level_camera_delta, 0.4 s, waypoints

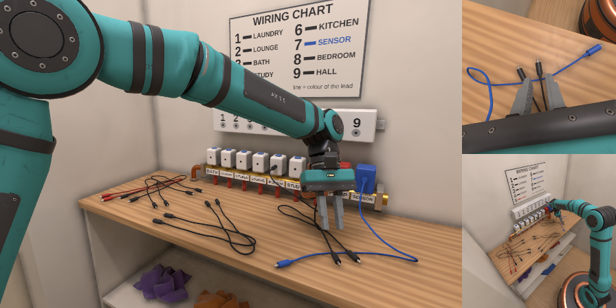R 219 295 504, 0 88 -47, -100 0 -1, 22. Camera 366, -1 25 97, 100 2 0

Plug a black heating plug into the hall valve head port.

R502553477500506500500
